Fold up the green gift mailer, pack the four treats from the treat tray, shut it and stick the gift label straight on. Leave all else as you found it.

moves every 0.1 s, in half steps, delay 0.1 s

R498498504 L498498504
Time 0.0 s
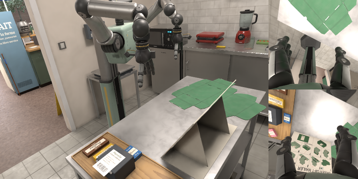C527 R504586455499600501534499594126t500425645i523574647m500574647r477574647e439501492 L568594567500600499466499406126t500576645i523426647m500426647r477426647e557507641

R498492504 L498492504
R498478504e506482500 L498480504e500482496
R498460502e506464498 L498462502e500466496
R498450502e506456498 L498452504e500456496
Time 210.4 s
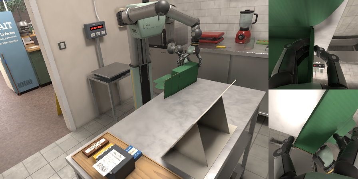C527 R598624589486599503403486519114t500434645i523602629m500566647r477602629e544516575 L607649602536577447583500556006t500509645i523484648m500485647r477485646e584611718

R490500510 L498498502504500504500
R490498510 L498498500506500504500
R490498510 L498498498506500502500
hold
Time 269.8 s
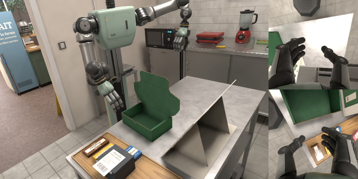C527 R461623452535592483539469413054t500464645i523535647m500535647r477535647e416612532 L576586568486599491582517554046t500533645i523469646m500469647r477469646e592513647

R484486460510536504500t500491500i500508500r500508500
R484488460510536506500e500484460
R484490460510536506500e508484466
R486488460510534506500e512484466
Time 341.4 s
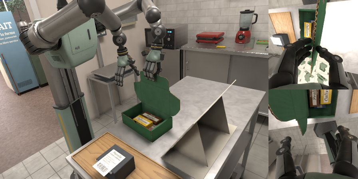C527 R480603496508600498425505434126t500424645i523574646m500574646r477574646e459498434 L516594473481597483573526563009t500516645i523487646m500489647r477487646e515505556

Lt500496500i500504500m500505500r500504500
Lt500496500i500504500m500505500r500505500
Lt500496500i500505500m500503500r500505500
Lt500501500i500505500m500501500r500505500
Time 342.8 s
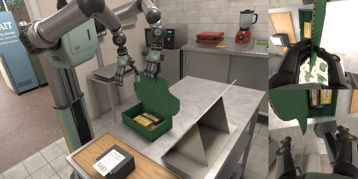C527 R480603496508600498425505434126t500424645i523574646m500574646r477574646e459498434 L516595473481597483573526563000t500509643i523494646m500495647r477494646e515505556

R496580490
R488584482
R478566474
R466540460
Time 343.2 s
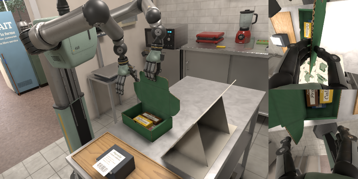C527 R478619493508600498425505434126t500424645i523574646m500574646r477574646e463509432 L516595473481597483573526563000t500509643i523494646m500495647r477494646e515505556

R458520448
R465508436t500502501e478498448
R479504428e472494444 L498504500
R505500430t500504502e467490440
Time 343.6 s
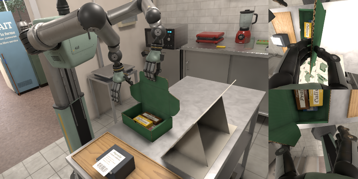C527 R472621481509600498425505434126t500422644i523574646m500574646r477574646e458509422 L515595472481597482573526563000t500509643i523494646m500495647r477494645e515505556

R525498436
R546498450t500504502 L498506502m500516492
R560498465
R560498483
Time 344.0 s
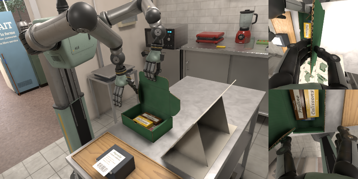C527 R480622471508600499426505433126t500427646i523574646m500574646r477574646e454509414 L515595472481597483573526563000t500509643i523494646m500495646r477495645e515505556

R548492500
R524468504t500498499 L498504502
R502440500t500497499
R486422496t500495498
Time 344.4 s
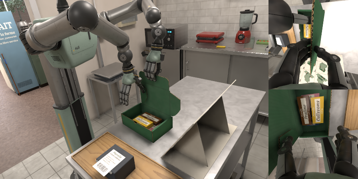C527 R486615470508600499425505434126t500429647i523574646m500574646r477574646e453505415 L516595473481597483573526563000t500509643i523494646m500495646r477495645e515505556

R476418486500502498500t500495498
R478440454502500496500t500495498e446460450
R489466418506500492500t500498499e427480427
R517486406504500492500 L496506500
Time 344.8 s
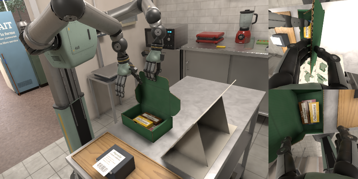C527 R483603461512599500425509434126t500424645i523574646m500574646r477574646e441497404 L516595473481597482573526563000t500509643i523494646m500495646r477495645e515505556

R543496410498500494500
R561498417494500496500
R569498421492500496500
R573500427492500494500
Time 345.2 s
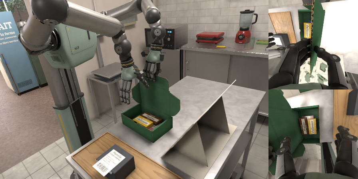C527 R493602444515599499426510434126t500424645i523574646m500574646r477574646e436498399 L515595472481597483573526563000t500509643i523494646m500495646r477495645e515505556

R577500431490500494500
R581500437486500496500e534502532
R586500447486502496500e544502544
R590498475488502496500
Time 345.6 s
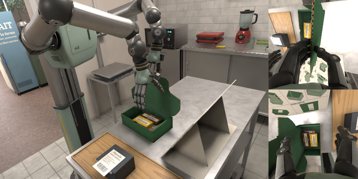C527 R510603429518598491426507433126t500424645i523574646m500574646r477574646e439499401 L515595472481597483573526563000t500509643i523494646m500495646r477495645e515505556

R588498507492502498500
R584500535496500498500
R578510547 L498504502
R544544536 L498504502
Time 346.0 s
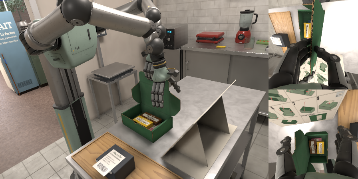C527 R530603431518597487426505433126t500424645i523574646m500574646r477574646e451502414 L515595472481597483573526563000t500509643i523494646m500495646r477495645e515505556

R506576512
R480580490
R466562480 Lt500480489i500512494m500517491r500509496
R452538470504500502500
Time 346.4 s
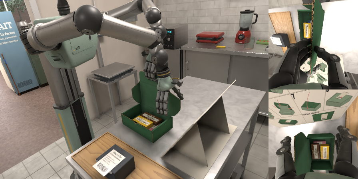C527 R531619433519597487426505433126t500424645i523574646m500574646r477574646e456512417 L516595473481597483573526563000t500509643i523494646m500495646r477495645e515505556

R440520467506500506500
R430510477506500506500t500503501
R428506495506500508500t500504502
R432502519506500508500t500504502 L500506504
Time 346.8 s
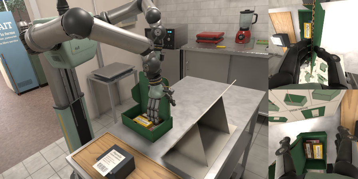C527 R519621428516598491425506434126t500422644i523574646m500574646r477574646e451512408 L515595472480597483573526563000t500509643i523494646m500495646r477495645e515505556

R442498538508498508500e488492488
R460498554508498508500e504494506
R481498564508500508500t500502501 L500504504
R497500560506500506500
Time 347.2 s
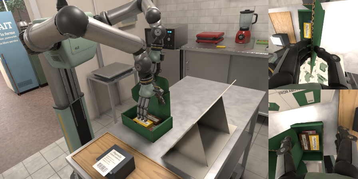C527 R508621438509600497424505435126t500426646i523574646m500574646r477574646e448511406 L515595472481597483573526563000t500509643i523494645m500495646r477495645e515505556

R504498546504498504500 L498506502
R504498526t500498499
R502498510
Rt500496498
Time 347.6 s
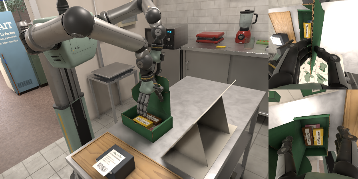C527 R509621445508600499425505434126t500428646i523574646m500574646r477574646e451511409 L516595473481597483573526563000t500509643i523494645m500495646r477495645e515505556

hold
R500494500t500498498i500498500m500498500r500498500 Lt500485493i500509496m500513494r500507497
R498468498t500502499i500494500m500494500r500494500 Lt500495498i500503499m500505498r500502499
R496440494t500506499i500491500m500491500r500491500 Lt500501500i500499500m500499500r500499500
